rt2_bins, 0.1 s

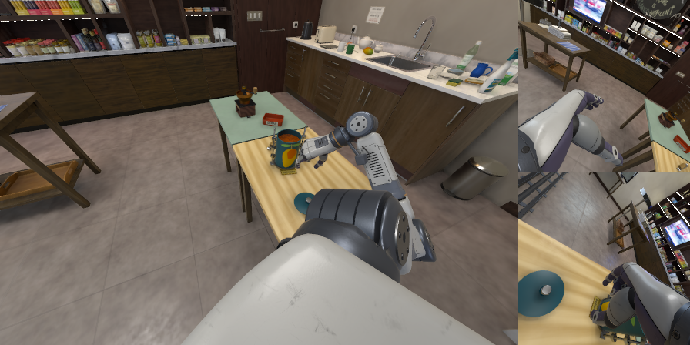R 250 -547 149, 19 -18 -97, 77 64 3, 35, tips 15 12 124, 15 81 125, 6 43 74, -10 40 66, -22 39 60. L 607 93 427, 10 -86 -49, -99 -14 4, 96, tips 15 12 123, 21 -106 124, 4 -106 125, -13 -107 122, -28 -104 102. Base. Head -52 45. Camera 100 -63 593, 44 -55 -71, -78 -62 0

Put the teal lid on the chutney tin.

0 120 134 121 122 120 138 162 128 128 128 128 128 128 128 128 128 128 128 128 128 128 128 128 128 128 128 128 128 0 128 128 128 128 128 128 128 128 128 128 128 128 128 128 128 128 128 128 128 128
